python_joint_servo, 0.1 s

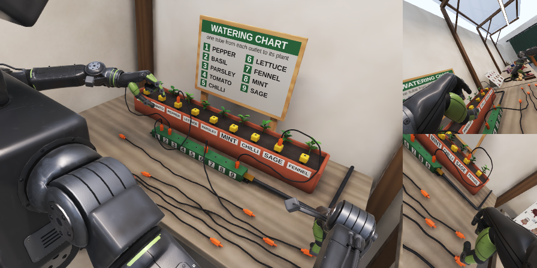R joints -5 65 12 96 74 -62 -12, 439 -492 81, 0 1 -100, 98 19 0, 26, tips 16 18 107, 16 75 108, 6 43 74, -10 40 66, -21 39 60. L joints 54 59 -58 107 142 -25 -57, 488 92 254, 20 -74 -64, -41 53 -74, 23, tips 15 -20 124, 15 -73 125, 6 -44 74, -10 -40 66, -21 -39 60. Torso joints 414. Base. Camera -97 -470 664, 70 45 -56, 58 -81 8
right.servo_j([-0.092, 1.141, 0.217, 1.672, 1.286, -1.083, -0.212])
right.gripper.move(0.026)
right.move_thumb(0.016, 0.018, 0.107)
right.move_index(0.016, 0.075, 0.108)
right.move_middle(0.006, 0.043, 0.074)
right.move_ring(-0.010, 0.040, 0.066)
right.move_little(-0.021, 0.039, 0.060)
left.servo_j([0.942, 1.027, -1.005, 1.873, 2.479, -0.443, -0.996])
left.gripper.move(0.023)
left.move_thumb(0.015, -0.020, 0.124)
left.move_index(0.015, -0.073, 0.125)
left.move_middle(0.006, -0.044, 0.074)
left.move_ring(-0.010, -0.040, 0.066)
left.move_little(-0.021, -0.039, 0.060)
torso.move(0.414)
base.move(0.000, 0.000, 0.000)

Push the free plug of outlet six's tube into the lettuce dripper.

right.servo_j([-0.106, 1.097, 0.187, 1.639, 1.249, -1.030, -0.246])
right.move_thumb(0.016, 0.019, 0.107)
right.move_middle(0.007, 0.043, 0.074)
left.servo_j([0.943, 1.028, -1.006, 1.874, 2.478, -0.443, -0.995])
left.gripper.move(0.022)
left.move_middle(0.005, -0.044, 0.074)
left.move_ring(-0.011, -0.040, 0.066)
